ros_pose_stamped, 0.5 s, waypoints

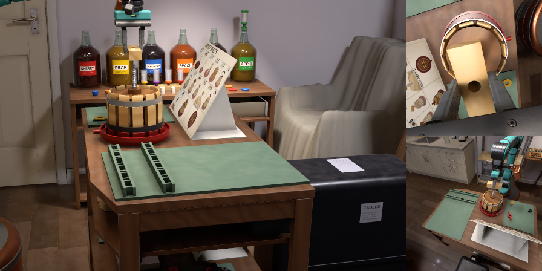R 678 -189 297, 0 1 -100, -99 17 0, 40. Camera 155 -1996 594, 37 88 -30, 92 -39 1
pose: {position: {x: 0.6775, y: -0.1891, z: 0.2969}, orientation: {x: -0.644, y: 0.765, z: 0.003, w: 0.002}}
gripper: {position: 0.0395}

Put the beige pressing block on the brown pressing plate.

pose: {position: {x: 0.6774, y: -0.1898, z: 0.2826}, orientation: {x: -0.643, y: 0.765, z: 0.003, w: 0.002}}
gripper: {position: 0.0004}
